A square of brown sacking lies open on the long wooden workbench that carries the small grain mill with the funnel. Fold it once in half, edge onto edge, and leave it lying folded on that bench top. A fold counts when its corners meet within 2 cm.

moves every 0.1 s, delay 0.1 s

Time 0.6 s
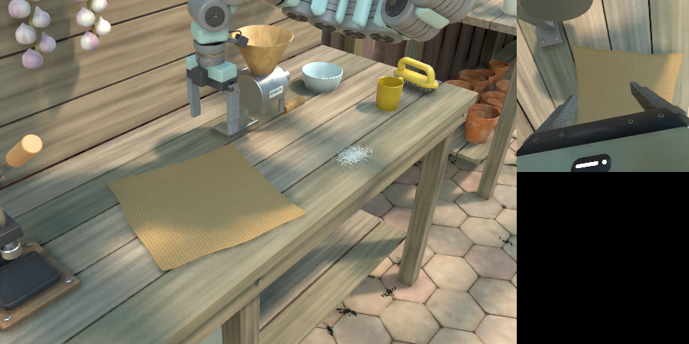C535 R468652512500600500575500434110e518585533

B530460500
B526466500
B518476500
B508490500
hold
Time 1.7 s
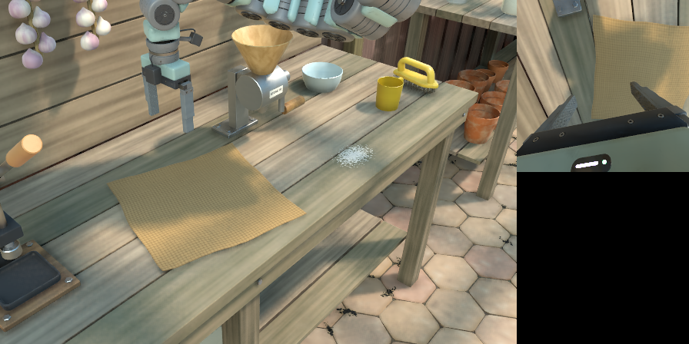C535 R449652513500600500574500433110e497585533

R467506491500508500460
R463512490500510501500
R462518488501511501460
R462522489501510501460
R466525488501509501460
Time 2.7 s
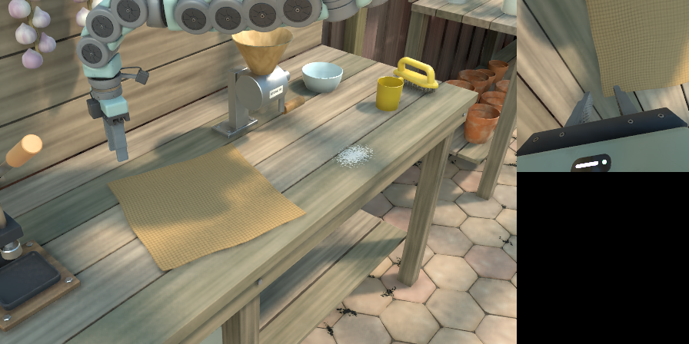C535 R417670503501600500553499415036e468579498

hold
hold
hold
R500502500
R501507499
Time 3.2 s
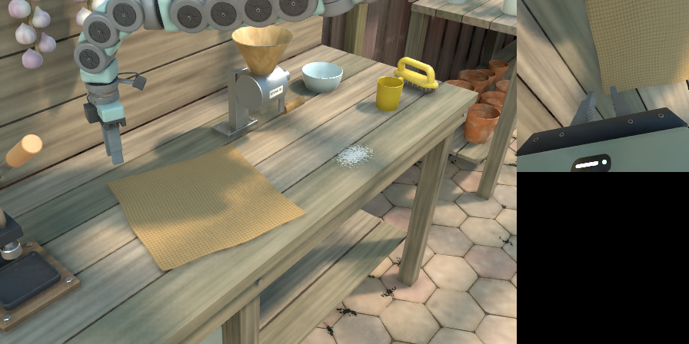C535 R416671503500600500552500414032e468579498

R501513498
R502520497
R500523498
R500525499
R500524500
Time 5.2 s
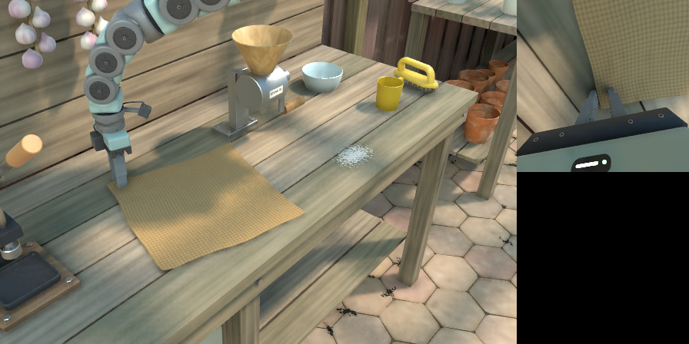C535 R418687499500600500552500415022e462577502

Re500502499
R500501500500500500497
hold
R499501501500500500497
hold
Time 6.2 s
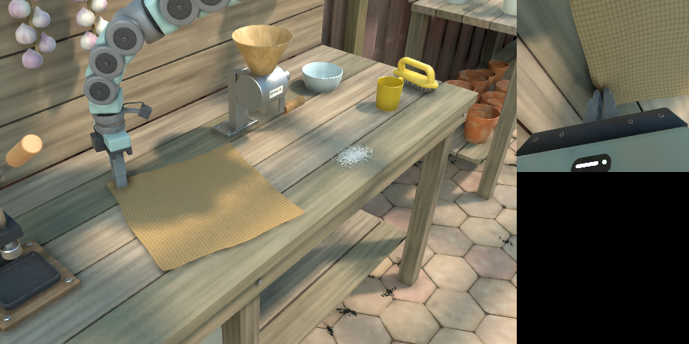C535 R419687498500600500552500415005e462578502

R500498501
R501489499500500500500
R502477496502500499500
R506467490505500499500
R509463483508500499509
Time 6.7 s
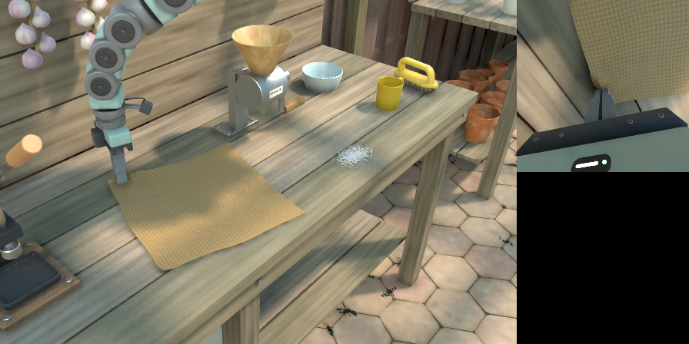C535 R420680498500600502552502414002e459565498

R514463476510500498500
R517467470512499497500
R520472466512499496500
R522476463512499497500
R524482462511499498500
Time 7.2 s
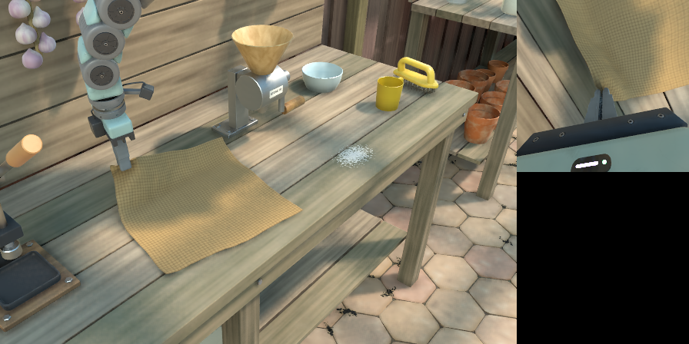C535 R428663483503598520553516417003e462548475

R525488459510499499500
R525492459509499500500
R525496458507499502500e525506463
R525502460505499505500e529511472
R527508461504499507500e533517478
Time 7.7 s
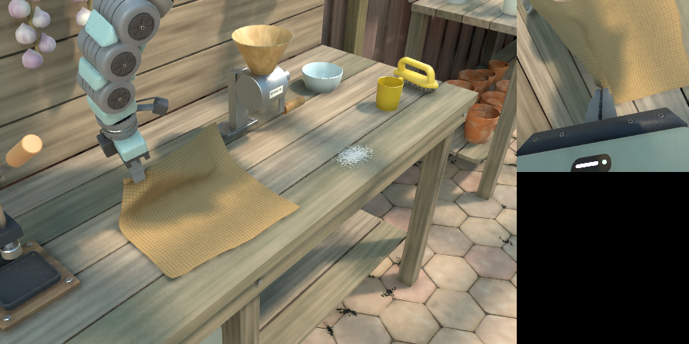C535 R441658462500593536554530422003e475549453

R526513458503498509500e535523480
R525518463503499509500e532524478
R520520467502499510500e529522476
R516521472502499510500e526523476
R513520481502499508500e520519478
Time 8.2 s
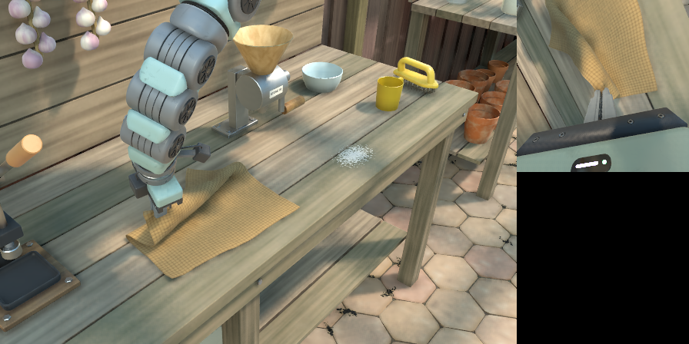C535 R453666443484590542550544425003e491561440

R507515487501500506500
R503508494
R501503499
hold
hold
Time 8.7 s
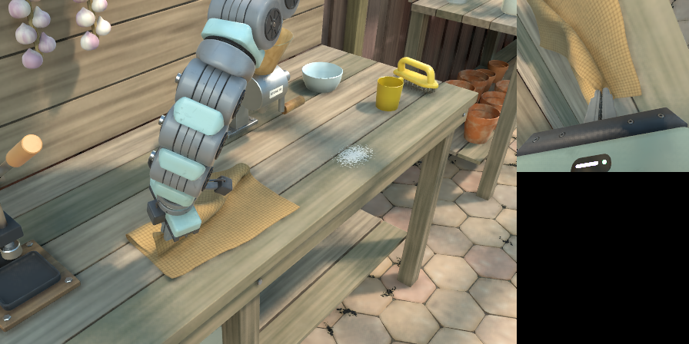C535 R456672438478588543547548426003e495566436

hold
hold
hold
R503504495501499501500
R507509490501499503500
R512513485
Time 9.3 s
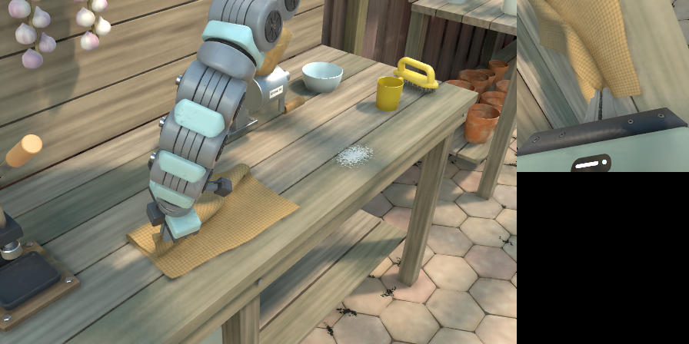C535 R458673436476587543546550427003e496568435

R514514483500500502500
R514516483
R513517484499500501500
R508516488
R503513495499500501500
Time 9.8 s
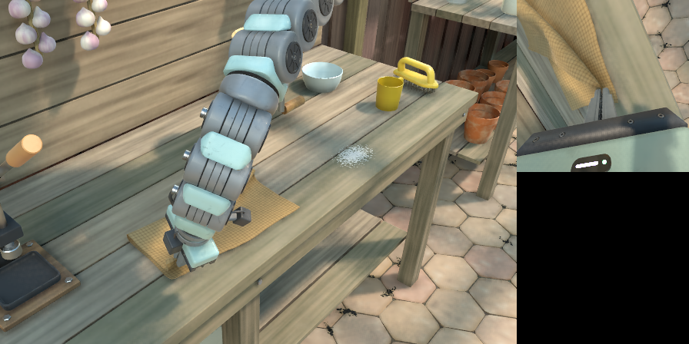C535 R464682428475587543545550426003e503580431

R501508499
R501503500
hold
hold
hold
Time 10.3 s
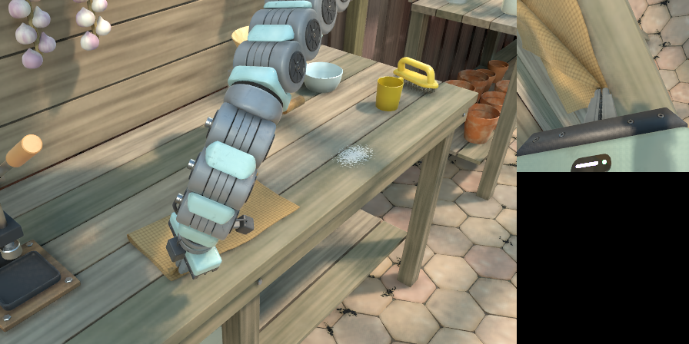C535 R464684428474587543545550426003e504582431

R500500500500500500525
R500499500
R500497500
R500495500
R500494500
R500492500500500500524
R501487498
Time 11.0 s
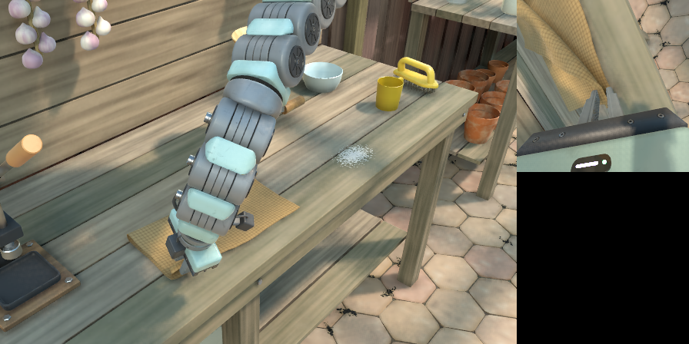C535 R464681428474587542545550426026e503578431

R501481497
R498473494500498499500
R492468494499495497500
R487472494498491495500
R483480496498487494500e488477511
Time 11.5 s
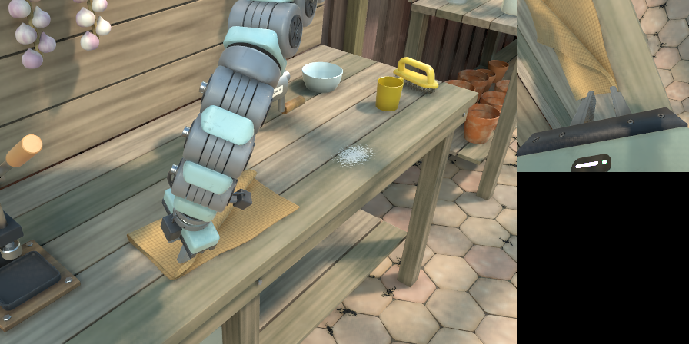C535 R461667425474588539552547429032e501564431

R485489497498485493500
R485494497497485493500
R486498497496485493500
R487499498496485493500
R489500498497484493500
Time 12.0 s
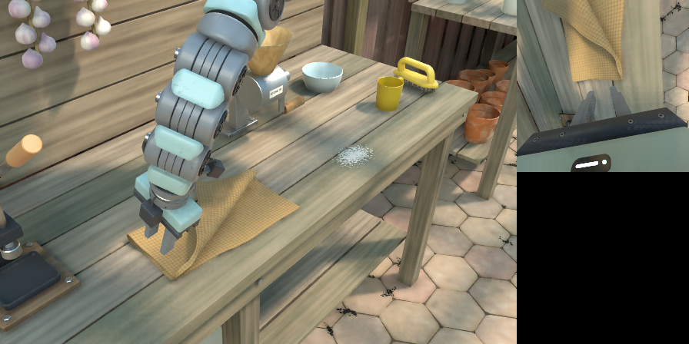C535 R454664423476593527575535445032e494557437

R490501498496484493500
R491502499496485493500
R492503501497485493500
R494504500496484493500
R494504502496484494500
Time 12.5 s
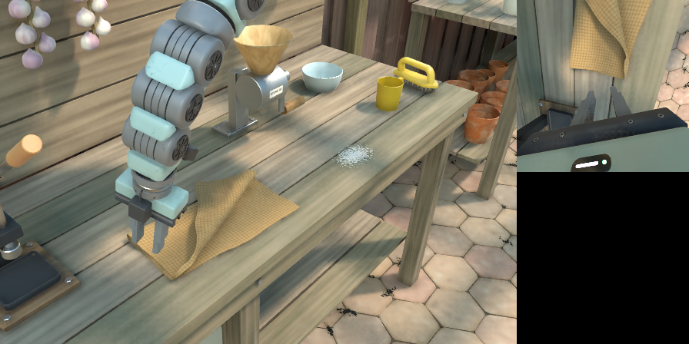C535 R450665423483597515592521468032e488557445

R495505503496485494500
R497506503496485493500
R498506505497485493500
R499507506497485493500
R500507506497485493500
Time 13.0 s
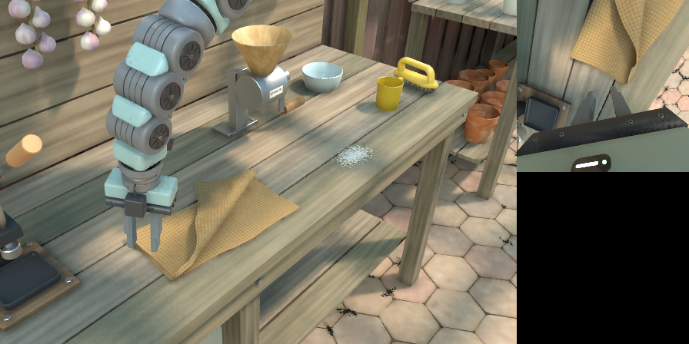C535 R448668425492600505599508494032e482561455

R499505506497487494500
R501505506497489495500
R502505505498491496500
R501503503
hold
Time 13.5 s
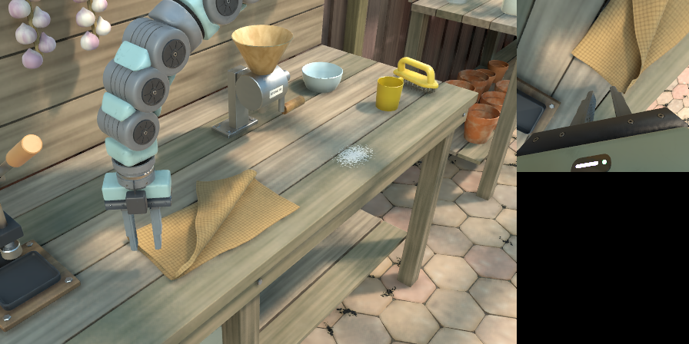C535 R448671428500600500599500512032e479565461

R499499499
hold
hold
hold
B497499500
B490495500
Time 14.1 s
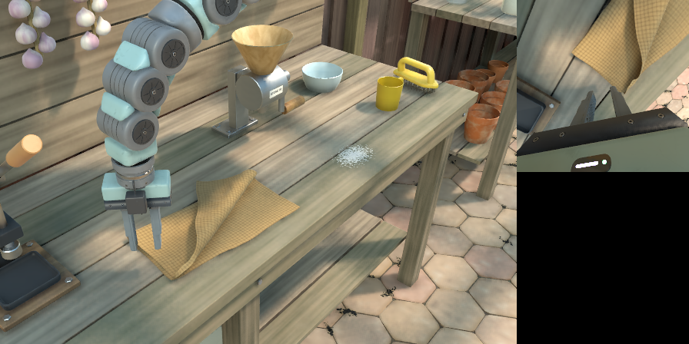C535 R448670428500600500599500512032e479565461

B479489500
B469484500
B460480500
B453476500
B447473500
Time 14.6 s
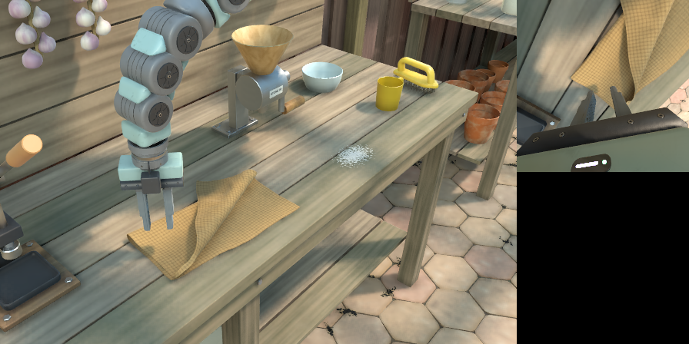C535 R453671448500600500599500512032e484565481

B445472500
B445472500
B447472501
B450474501
B456478500
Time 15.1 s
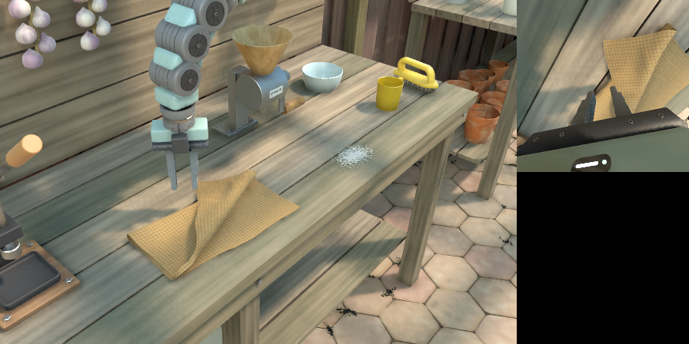C535 R462671481500600500599500512032e493565514

B464482500
B473486500
B483491500
hold
hold
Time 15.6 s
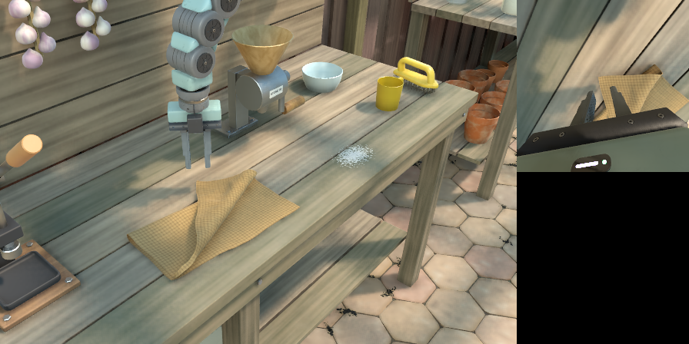C535 R466671496500600500599500512032e497565529

hold
hold
hold
hold
R500507499500501500500
R500514498500502500500
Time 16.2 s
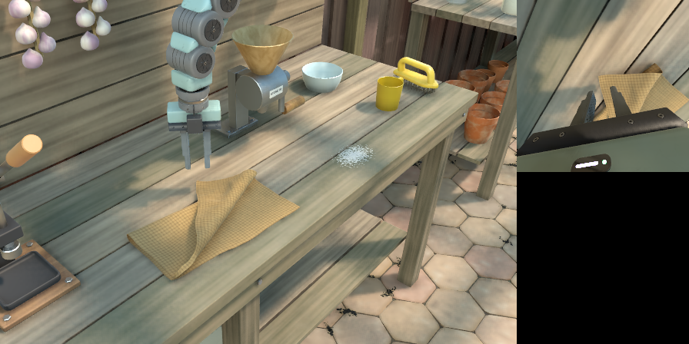C535 R465672495500600500599500511032e497566528

R500519497500502500500
R500522498500502500500
R501525499500502500500
R500524499
R500519499
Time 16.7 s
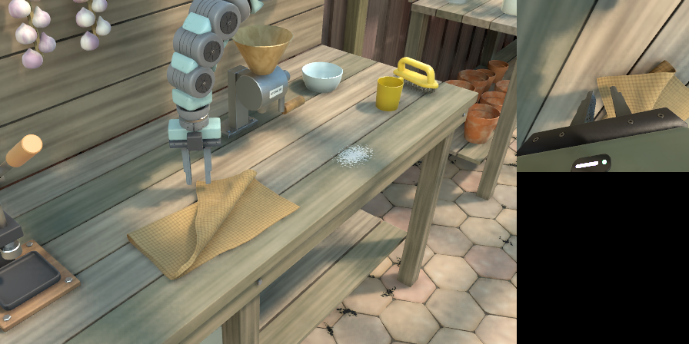C535 R465683494500600500600500508032e498579526

R501514500
R499507501
hold
hold
R500502501500501500497
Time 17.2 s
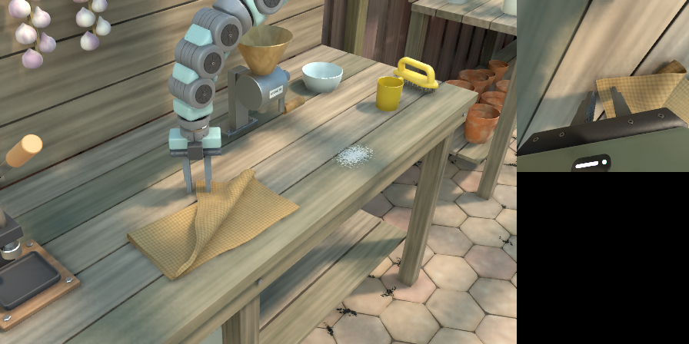C535 R465687494500600500600500508032e499582525

hold
hold
hold
R501502501500500500497
hold
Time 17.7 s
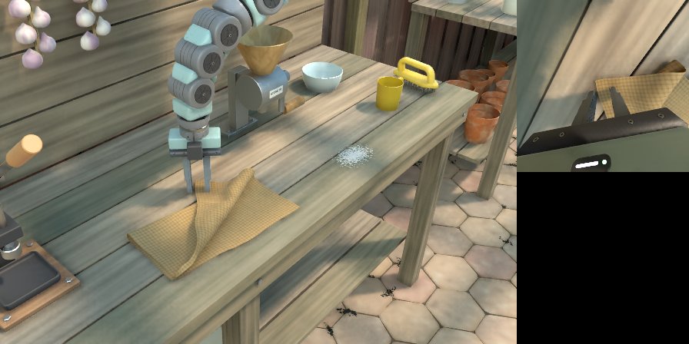C535 R465687494500600500600500507026e499583525

R501502500500500501496
hold
R501502501500500500497
R504502501
R506502501500500500497
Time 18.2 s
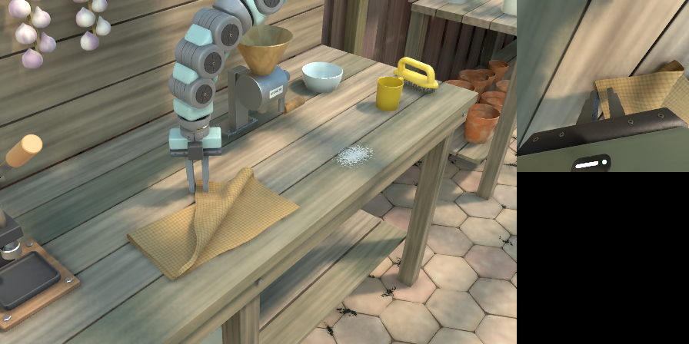C535 R466687494500600500600500507019e499582525

R507502501
R507502501500500500497
R507502501
R505502502500500500497
hold
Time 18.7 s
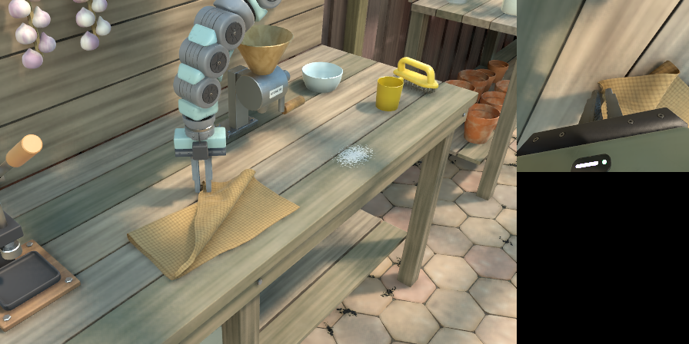C535 R468687494500600500600500507011e499579526

R502502501500500500497
hold
R502502501500500499497
hold
hold
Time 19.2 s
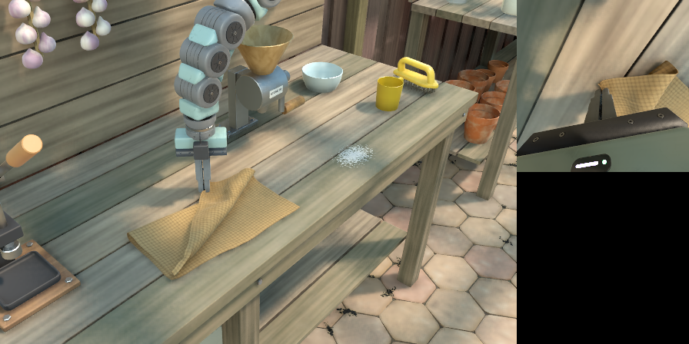C535 R468687494500600500600500507002e499579526

hold
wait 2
R503492500
R505481498501501500500
R508472494503505502500e503471492
R512469490504509504500
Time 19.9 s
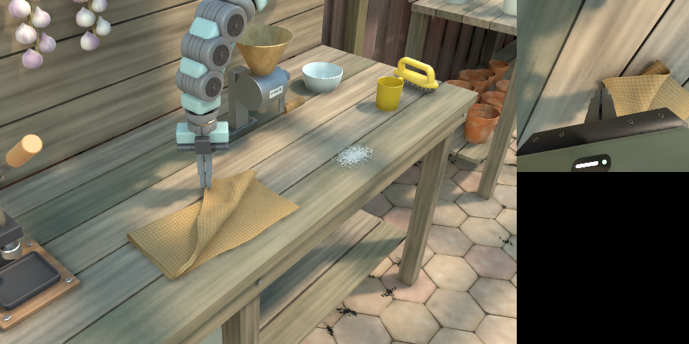C535 R470680493499600502600501504002e499571525

R517472489506513504500
R519477489507516503500
R520482487508516503500
R520486489508516503500
R520490489508516504500
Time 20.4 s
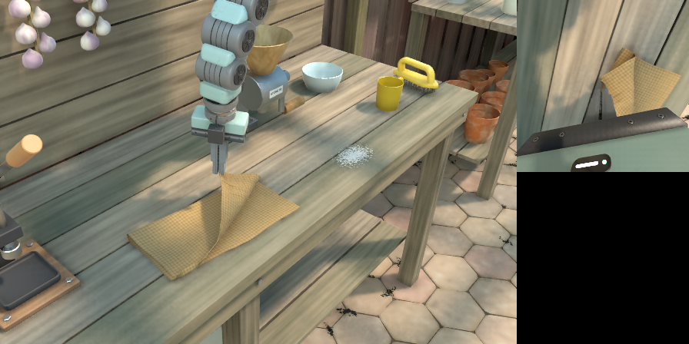C535 R480668487494599515597509478002e508560512

R520493490507516505500
R523495490507516506500
R522497491506516507500
R523500491505515508500
R523502493504515509500
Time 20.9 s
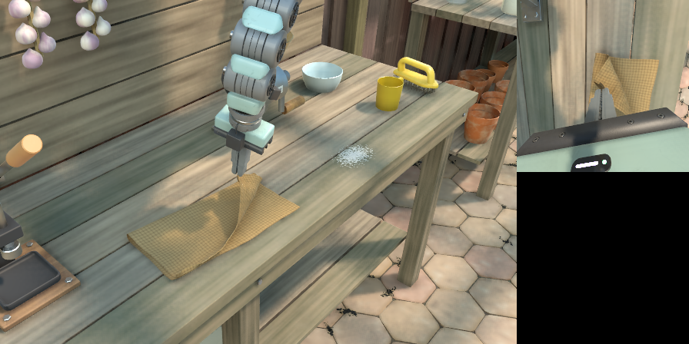C535 R492666482488595528585524453002e519560499

R524505493503514511500
R523508494503513512500
R524512495502512512500
R522515496501510512500
R518516497501507510500
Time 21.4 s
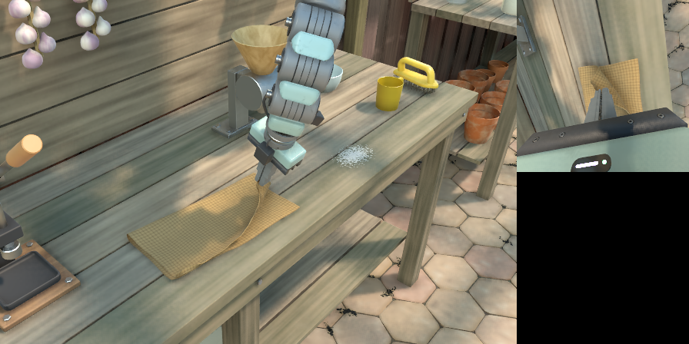C535 R504671479476590536565543437002e533565490

R514515497501504508500
R507509499501501505500
R503503499
hold
hold
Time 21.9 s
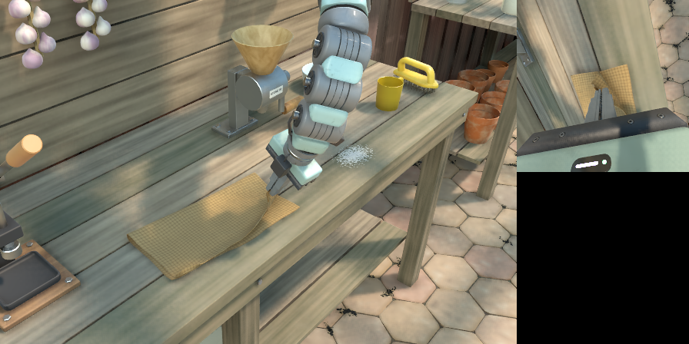C535 R508675478470588538559548435002e539570487

hold
hold
R503504500500500502500
R506510500500500503500
R509515500500500502500
R507517501499501502500
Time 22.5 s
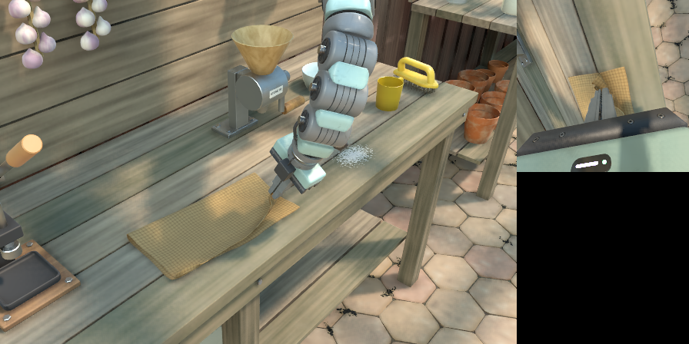C535 R510679478468587538558550435002e541573486

R505516501
R503512500
hold
hold
R499500500
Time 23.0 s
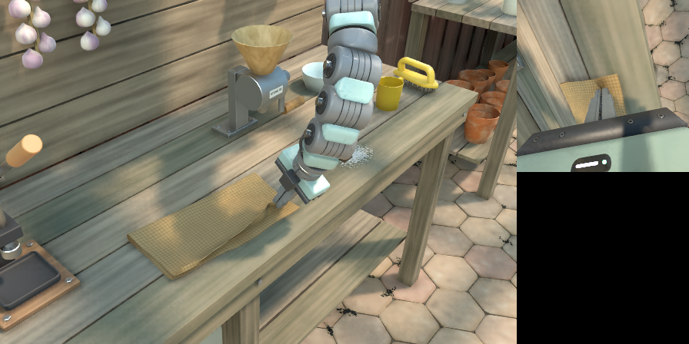C535 R511683478467587538557550435002e543578486

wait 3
R500500500500500500526
R500499500
R500497500
R500495500
R500494500
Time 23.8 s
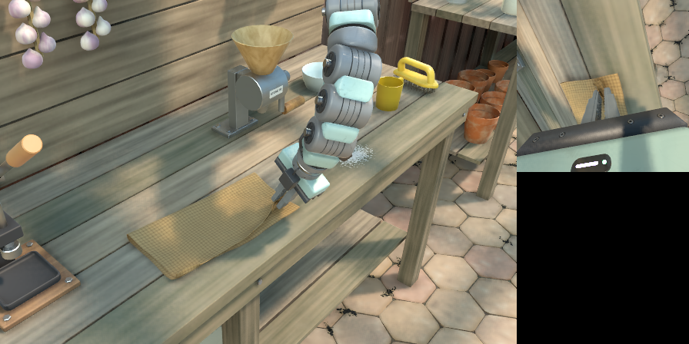C535 R511682478467587538557550435018e543577486

R500492500500500500540
R502487498500500500533e501490502
R504481495e501488502
R506474490e503483500
R507469486e506475492
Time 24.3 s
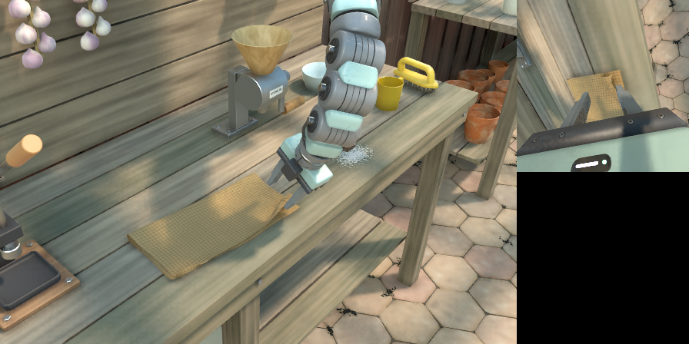C535 R513674476467587537557550434060e543570486

R507466482e508472486
R506466479e508477486
R506475481
R504483484
R501490490
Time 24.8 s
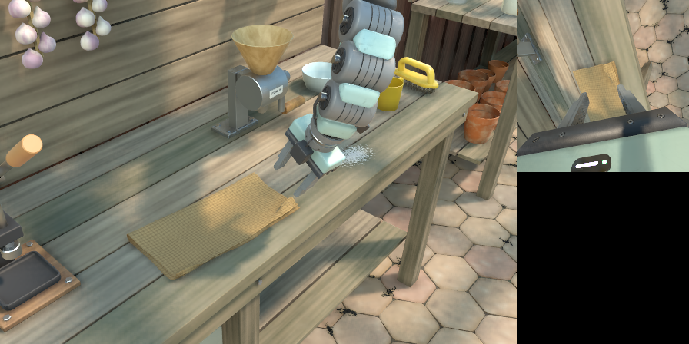C535 R516659466467587537557550435060e547560481

hold
hold
hold
hold
hold
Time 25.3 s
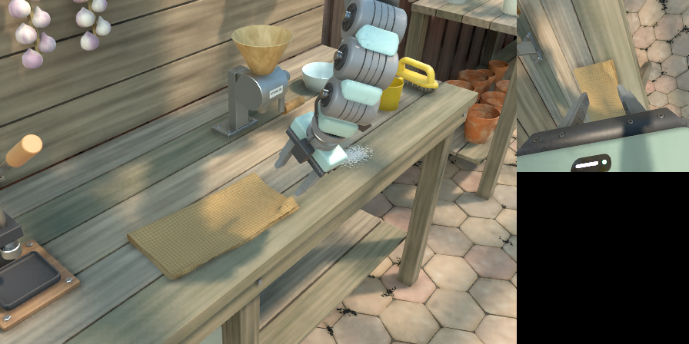C535 R516658465467587538557550435060e547560480

hold
hold
hold
hold
hold
